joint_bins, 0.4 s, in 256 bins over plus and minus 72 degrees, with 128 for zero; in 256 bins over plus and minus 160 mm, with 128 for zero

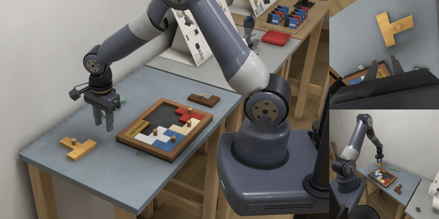R joints 21 45 84 -1 51 113, 505 -174 82, -1 -1 -100, 73 -69 0, 40. Torso joints 550. Base. Camera 409 981 887, -7 -83 -55, -100 7 1

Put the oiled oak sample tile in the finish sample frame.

122 146 97 129 141 133 92 128 128 128 128
